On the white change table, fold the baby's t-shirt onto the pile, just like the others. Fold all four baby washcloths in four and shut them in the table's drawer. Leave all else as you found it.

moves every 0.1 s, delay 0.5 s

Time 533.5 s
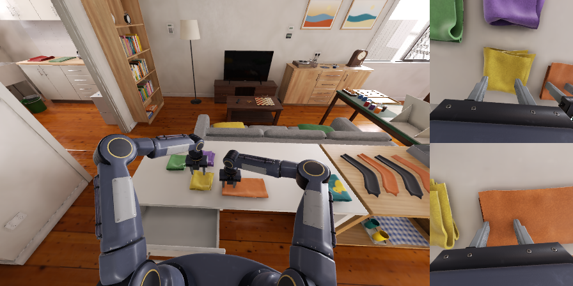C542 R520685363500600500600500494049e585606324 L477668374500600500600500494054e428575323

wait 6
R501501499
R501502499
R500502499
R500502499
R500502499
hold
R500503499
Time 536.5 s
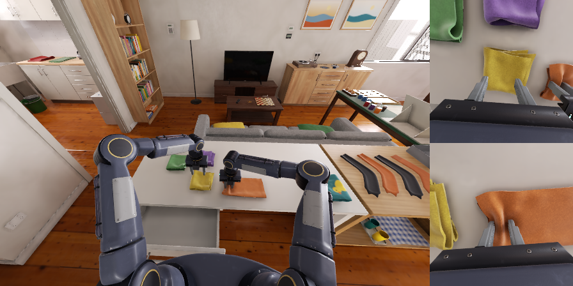C542 R520686363500600500600500495027e585606324 L477668374500600500600500494054e428575323

hold
R501503499500500500492
hold
R501503499
hold
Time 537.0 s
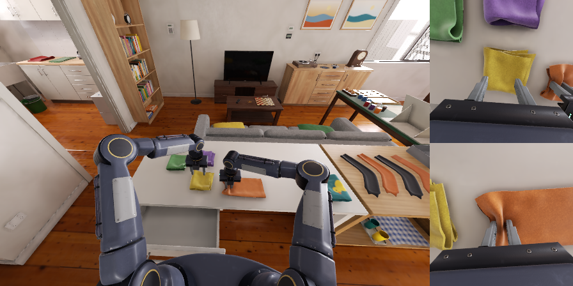C542 R520686363500600500600500495020e585606324 L477668374500600500600500494054e428575323

R502503499500500500493
R502503499500500500493
R501503499500500500495
R501503499500500500495
hold
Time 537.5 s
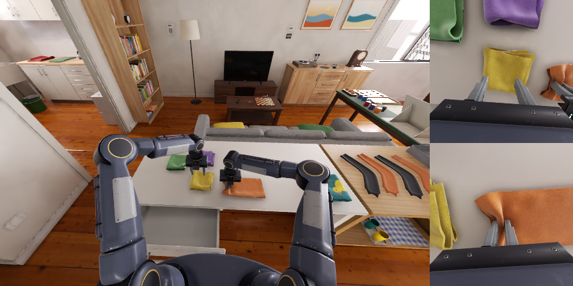C542 R521686363500600500600500495013e585606324 L477668374500600500600500494054e428575323

R502503498
hold
hold
hold
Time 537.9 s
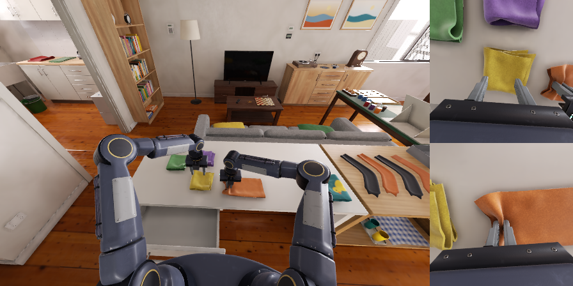C542 R521686364500600500600500495008e585606324 L477668374500600500600500494054e428575323

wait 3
R501497499
R502495498
R503491498
R503487498
R504484498
R505485498
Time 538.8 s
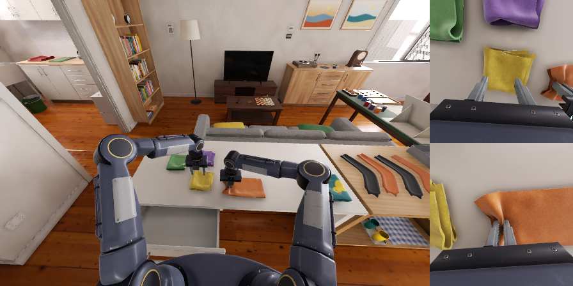C542 R521685363500600500600500495008e586605324 L477668374500600500600500494054e428575323

R506486499499500501500
R507485499499500502500e509498495
R509486499500500503500
R510488498501500503500
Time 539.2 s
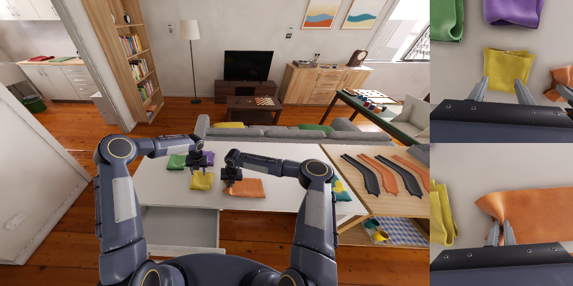C542 R522681363500600500600500494008e587602323 L477668374500600500600500494054e428575323

R511490498500500503500
R512492498500500502500
R512493499500500503500
R513494499500500503500
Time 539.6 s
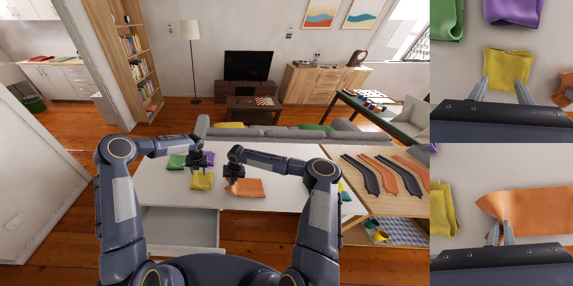C542 R525675363498600499600502494008e591600320 L477668374500600500600500494054e428575323

R512496499500500502500
R509498498500500502500
R504499498
R501499499
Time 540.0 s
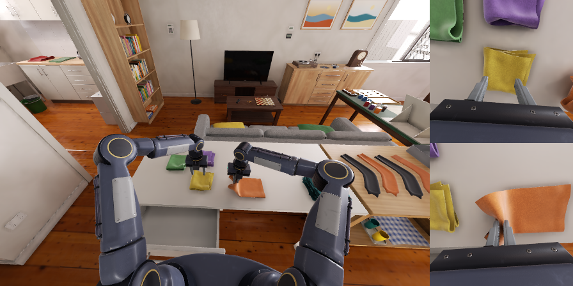C542 R530671362494600500600506494008e596598316 L477668374500600500600500494054e428575323

hold
hold
hold
R503500499501500501500
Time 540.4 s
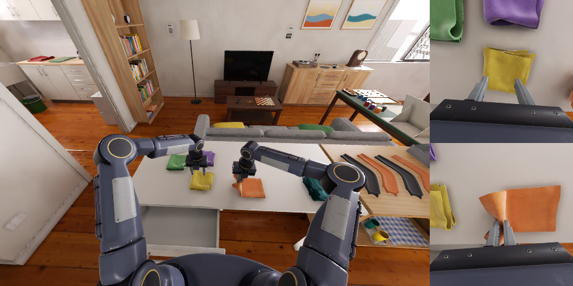C542 R535669362490600500599510494008e600597313 L477668374500600500600500494054e428575323

R507500499501500503500e509506495
R512500498501500504500e513507492
R515500498501500504500e514506490
R515500498501501504500
R514501498500500505500
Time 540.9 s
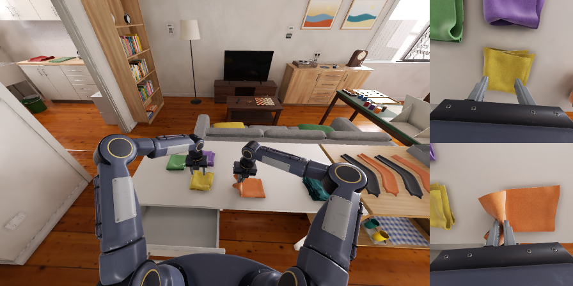C542 R535670362490599500599510494008e601597313 L477668374500600500600500494054e428575323

R514502499500500505500
R514503499501500504500
R513504498501500504500
R513506498500500505500
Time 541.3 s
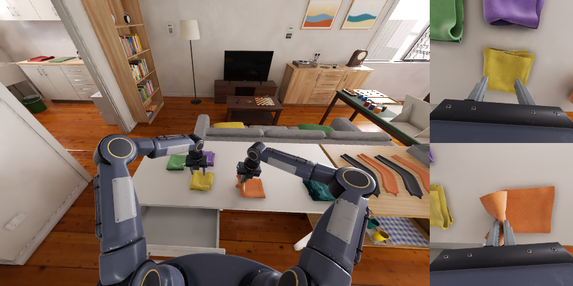C542 R541670362484599501599516494008e607599308 L477668374500600500600500494054e428575323

R513508498500500505500
R512508499500500505500e511515491
R511508499500500505500
R511509499501500504500
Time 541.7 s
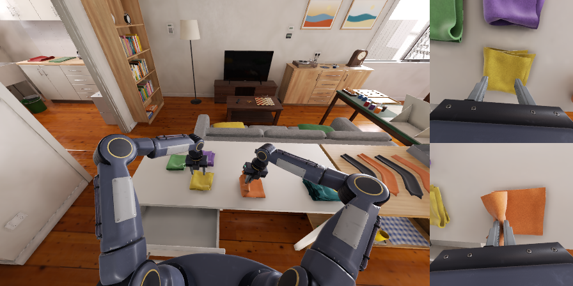C542 R547671362478598502597522495008e612601303 L477668374500600500600500494054e428575323

R510510498501500504500
R509510498500501505500
R508508499500501504500
R505506499501500503500
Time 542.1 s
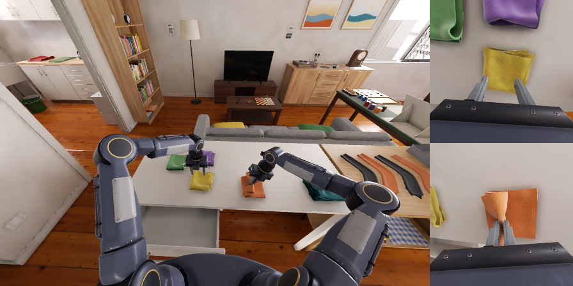C542 R552675361472596501596529494007e617607299 L477668374500600500600500494054e428575323

R502503499
hold
hold
hold
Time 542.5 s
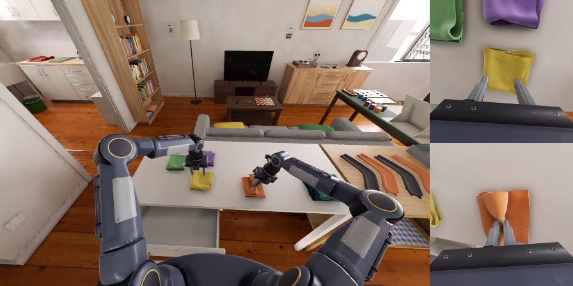C542 R557680361465594502593535494007e620611295 L477669374500600500600500494054e428575323

hold
R500497499500500500524
R501495499
R502494499
R502495498
R502495498
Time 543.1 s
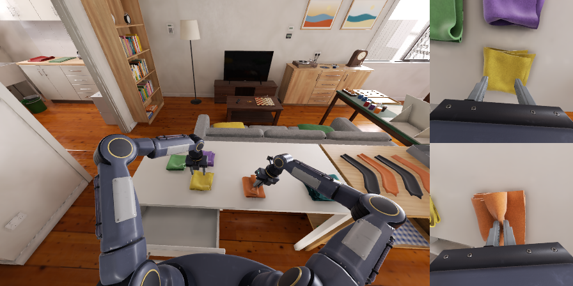C542 R558681361464593503593536494007e621612294 L477669374500600500600500494054e428575323

R502495499
R502491499
R502485499e500496499
R502480499e500495499
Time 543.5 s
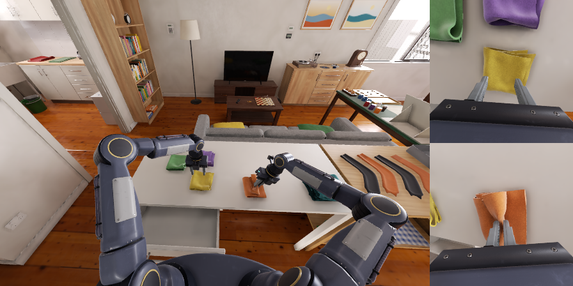C542 R558679361464593503593536494021e621611294 L477669374500600500600500494054e428575323

R502480499
R501486499
hold
hold
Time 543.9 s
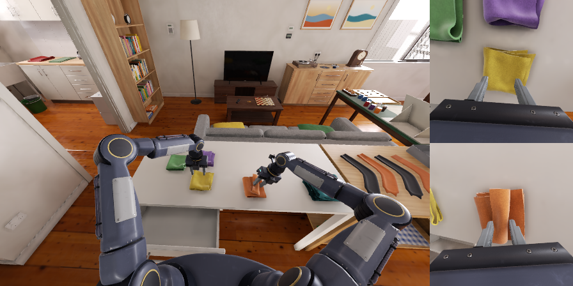C542 R560675361464593503593536494031e622609293 L477668374500600500600500494054e428575323

hold
hold
hold
hold
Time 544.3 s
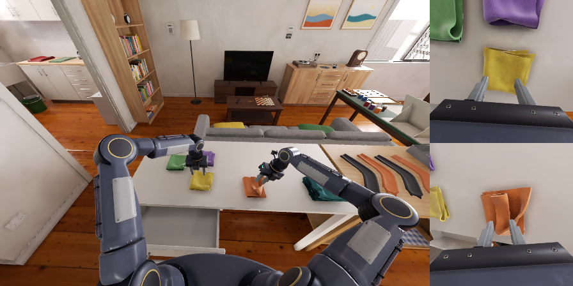C542 R560669361464593503593536494031e622607292 L477669374500600500600500494054e428575323

R497500500499500497503
R494502501499500493506
R491504501500500490500
R490507500500499488503
R491508500499499487500
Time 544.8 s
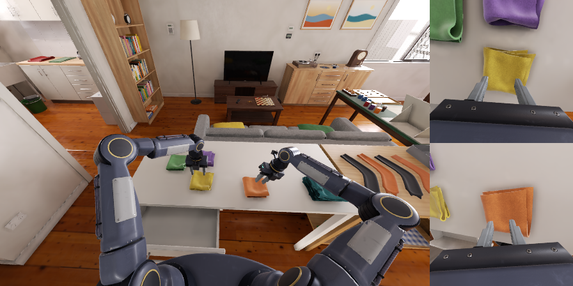C542 R560669361464593503593536494031e622607292 L477669374500600500600500494054e428575323

R493509501499500487500
R494510500499500489500e484497517
R496511499500500492503e488502513
R497514499500500493500e491506511
